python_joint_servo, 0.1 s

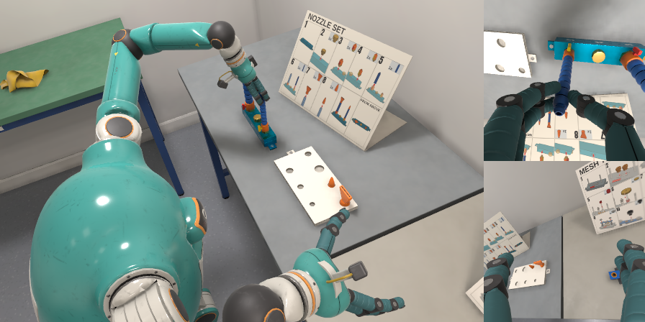R joints 25 79 51 139 -90 89 -26, 387 -320 329, 83 25 -50, 2 -91 -42, 126, tips 0 -75 146, 12 74 147, -12 74 147. L joints 86 98 -53 117 -82 79 135, 470 334 172, 33 -8 -94, 0 100 -8, 7, tips 0 12 144, 12 -12 146, -12 -13 146. Torso joints 448. Base. Camera 175 -558 885, 15 68 -72, 92 -36 -14
right.servo_j([0.436, 1.382, 0.889, 2.424, -1.569, 1.546, -0.452])
right.gripper.move(0.126)
right.move_thumb(0.000, -0.075, 0.146)
right.move_index(0.012, 0.074, 0.147)
right.move_middle(-0.012, 0.074, 0.147)
left.servo_j([1.497, 1.711, -0.918, 2.041, -1.435, 1.375, 2.350])
left.gripper.move(0.007)
left.move_thumb(0.000, 0.012, 0.144)
left.move_index(0.012, -0.012, 0.146)
left.move_middle(-0.012, -0.013, 0.146)
torso.move(0.448)
base.move(0.000, 0.000, 0.000)

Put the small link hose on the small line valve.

right.servo_j([0.440, 1.390, 0.883, 2.421, -1.570, 1.540, -0.449])
left.servo_j([1.474, 1.705, -0.932, 2.045, -1.454, 1.353, 2.352])
left.gripper.move(0.000)
left.move_thumb(0.000, -0.016, 0.128)
left.move_index(0.012, 0.012, 0.134)
left.move_middle(-0.012, 0.012, 0.133)
